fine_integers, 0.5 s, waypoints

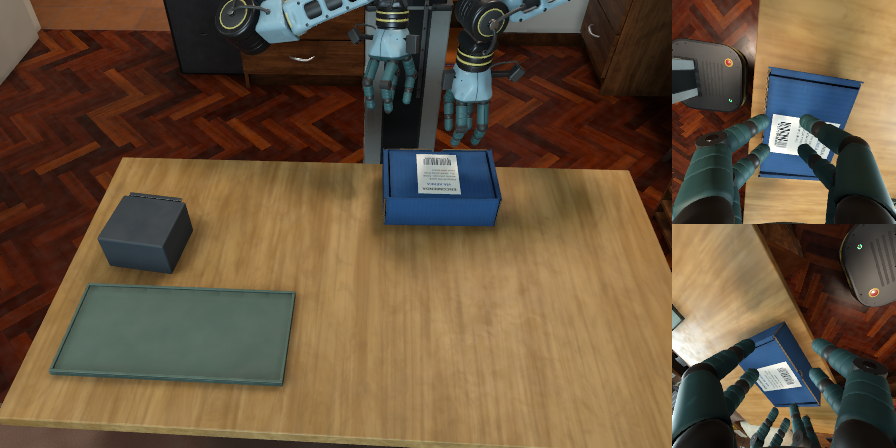R 377 -65 150, 34 -1 -94, -81 51 -30, 58, tips 18 -38 131, 19 37 131, -19 37 131, -19 -37 131. L 455 66 137, 5 -1 -100, 99 13 5, 31, tips 19 24 131, 19 -23 131, -19 -23 131, -19 24 132. Base. Camera 1323 -124 802, -69 -4 -73, -3 100 -2
37669,-6492,15044,-13971,24584,-2572,5811,1834,-3755,13096,1857,3677,13089,-1857,3677,13124,-1857,-3670,13076,45452,6605,13664,20431,23220,371,3054,1864,2367,13149,1857,-2307,13117,-1857,-2345,13133,-1857,2355,13153,0,0,0

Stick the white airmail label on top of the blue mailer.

37662,-6436,15025,-13970,24589,-2585,6977,1834,-4312,13096,1857,4330,13091,-1857,4326,13126,-1857,-4336,13077,43523,14759,17612,16137,25406,1178,4499,1864,3052,13155,1857,-3102,13122,-1857,-3139,13139,-1857,3062,13153,15,2,1
